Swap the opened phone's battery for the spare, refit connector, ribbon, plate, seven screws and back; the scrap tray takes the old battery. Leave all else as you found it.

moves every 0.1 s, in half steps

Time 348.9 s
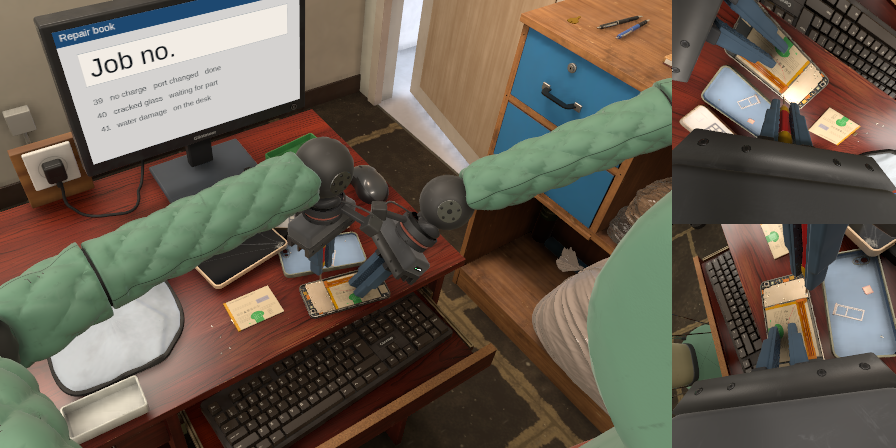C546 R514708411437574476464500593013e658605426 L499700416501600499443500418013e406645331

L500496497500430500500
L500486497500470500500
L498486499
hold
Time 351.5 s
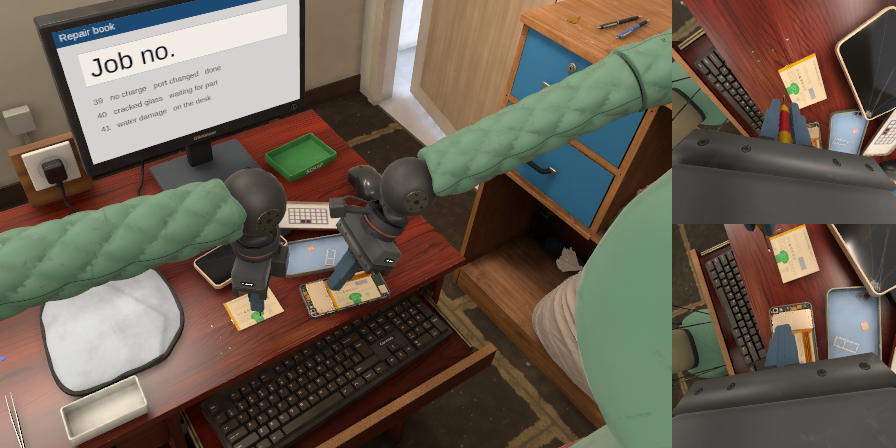C546 R502701406452585479457498590000e642596433 L474696392497600503520498598013e382618312

R447500473510492482500 L481508452533588542500
R451498474510492482500 L488510453542570555500
R454498476509494484500 L494514458547552562500
R454498479509494484500e403484517 L496520465550538567500
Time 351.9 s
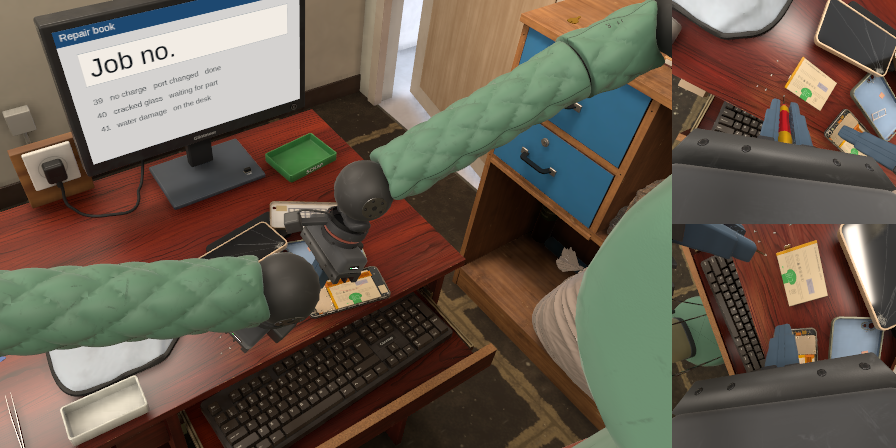C546 R493701402463591482452498588000e622592438 L472698384471589536563489577013e381612311

R456500481510494485500e402482513 L496524470552528568500
R455498479510492485500 L499524473550520564500
R450498478509492484500 L501524477544514554500
R447498476510492482500 L502524483534508540500
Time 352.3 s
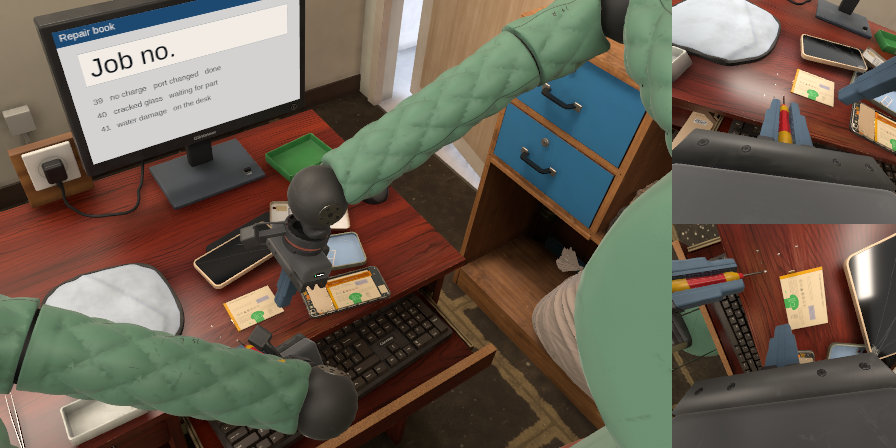C546 R483701398475596487447498585000e602588440 L472704378447551568578498563013e391618324

R446496474511492481500e382484496 L499512492519502521500
R444496473511492481500e379482490 L500502494
R446496474511492481500
R449498477510492482500
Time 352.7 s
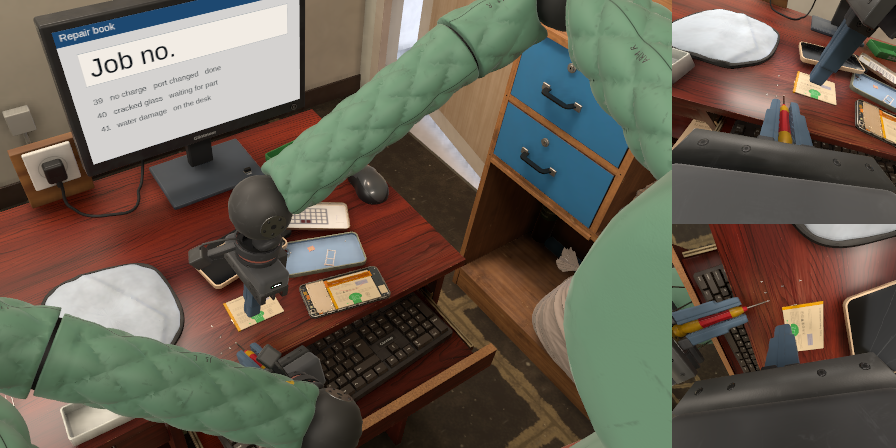C546 R472701393489599493442499582000e579584439 L471706377444540572579500562013e394622328

R450502472512492484500
R458510472510494485500
R480520475506496490500e432512484
R500528479
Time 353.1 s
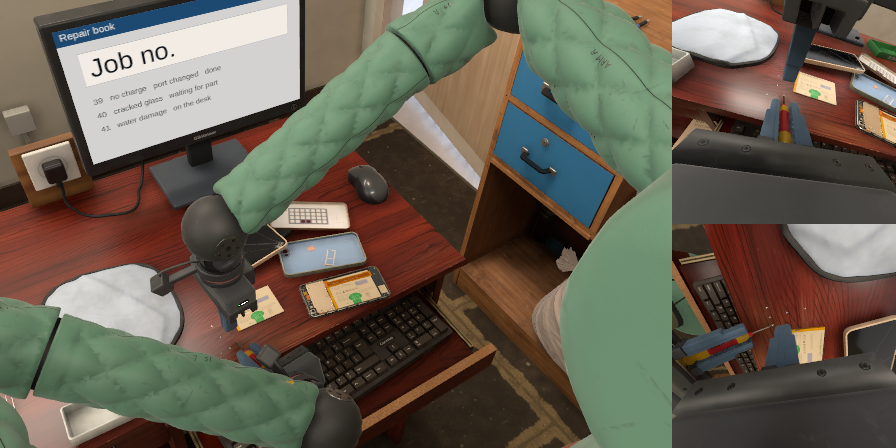C546 R463705387500600500438500579000e561583435 L471706377444541572579500562013e395622328

R510524485
R512518489
hold
hold
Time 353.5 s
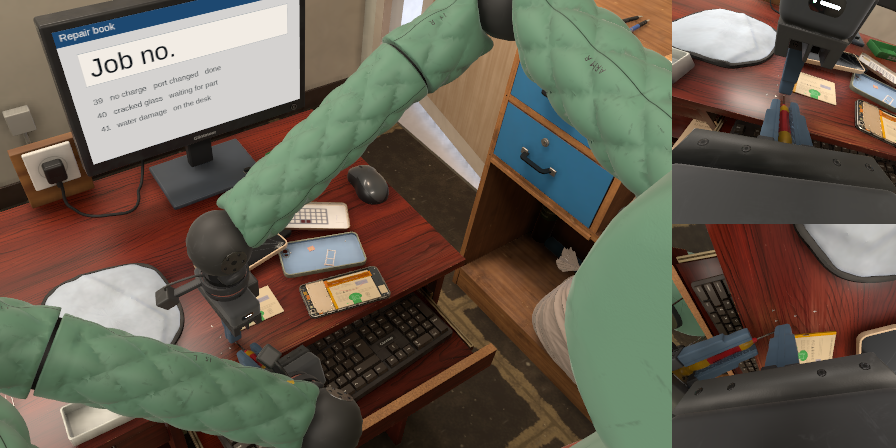C546 R465708386500600500438500579000e559585435 L471706377444541572579500562013e394622328

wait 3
R501498498
hold
L503498500
R503498500
hold
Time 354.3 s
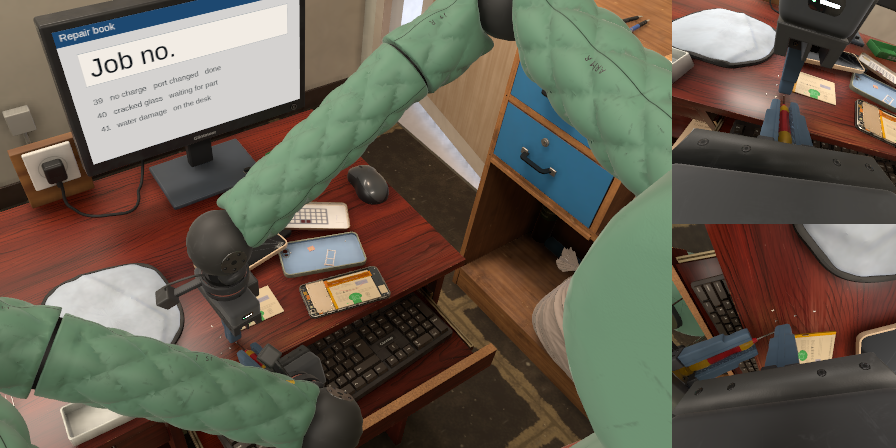C546 R465708386500600500438500579000e560586435 L472706377444541572579500562013e395622328

hold
R501498498
hold
L501500498
L504504498
R503502497 L504506498
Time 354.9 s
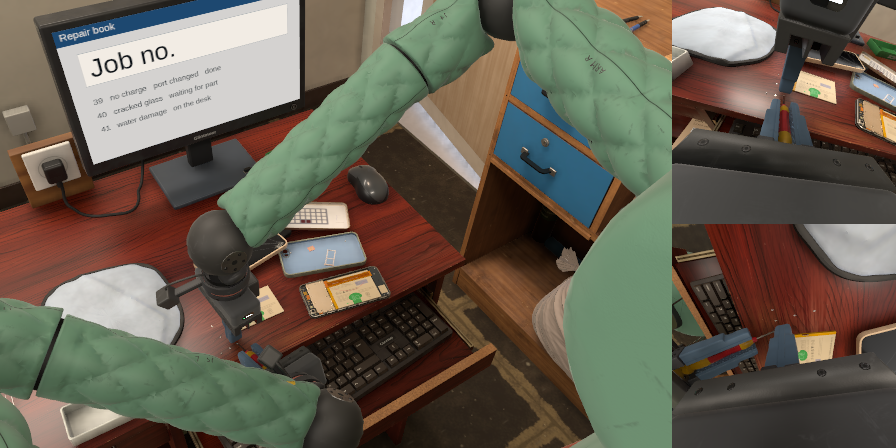C546 R465708386500600500438500579000e560586435 L472707377444541572579500562013e395622328

R503508497
R503512497
R501508498
R501504498
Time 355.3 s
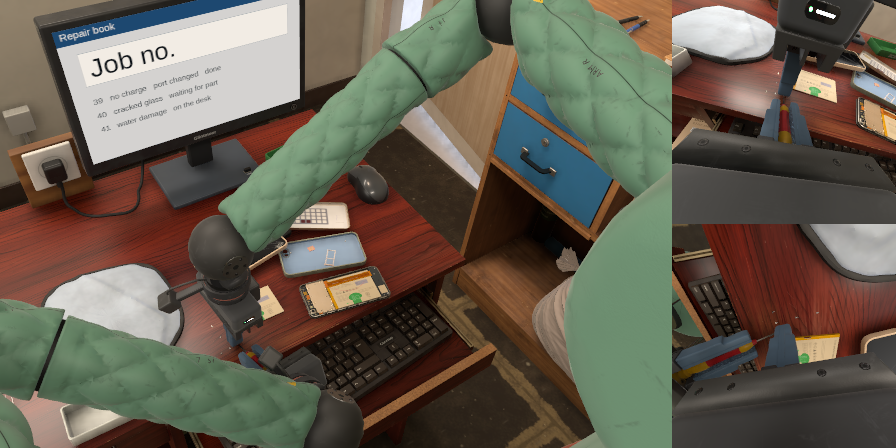C546 R465710385500600499438500579000e559587435 L472707377444541572579500562013e395623328

hold
hold
hold
L503496497
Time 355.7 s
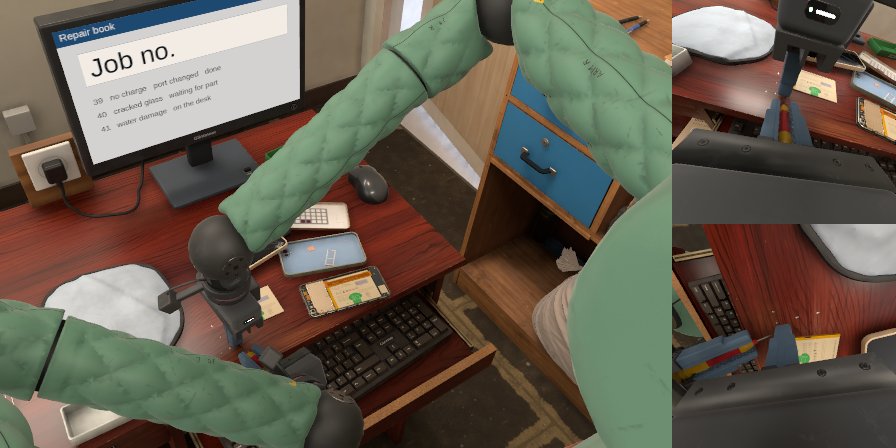C546 R465710385500600499438501579000e559587435 L472707377444541572579500562013e395623328

L504496493
L506494490
L509492489
R501500498
